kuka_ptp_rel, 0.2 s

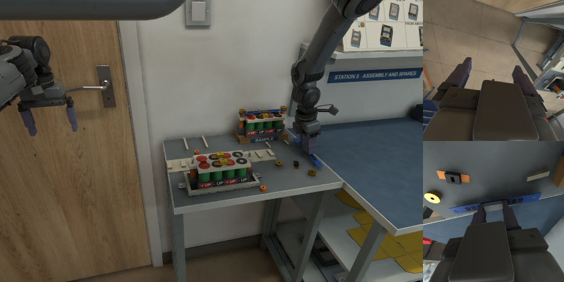R joints 50 66 -104 61 -40 -7 10, 327 -666 36, -4 -26 -96, 99 -15 0, 39. L joints 1 -2 -13 106 -5 -107 18, 418 146 174, 0 0 -100, 0 -100 0, 94. Torso joints 582. Base. Camera -325 -77 507, 83 -27 -49, -30 -95 2

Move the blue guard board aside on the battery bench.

R: PTP_REL {A1 -0.79, A2 -1.01, A3 -0.01, A4 -1.46, A5 0.67, A6 0.50, A7 -0.03}
R: GRIP(0.0)
